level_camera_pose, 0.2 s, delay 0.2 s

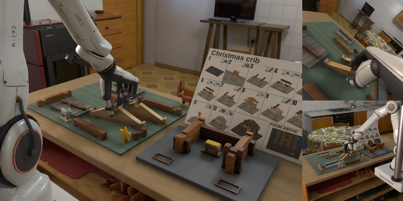R -123 439 949, -2 100 3, 47 -2 88, 33, tips 21 40 177, 34 94 178, 9 93 178, -14 57 88, -30 55 80. Base. Camera 502, 0 39 92, 100 -1 0
R469610487498600503547498588033t500500500i500500500m500500500r500500500l500500500 B500500500

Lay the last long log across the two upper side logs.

R471601489498600503548498588030t500502499i500498499r500500505l500500504
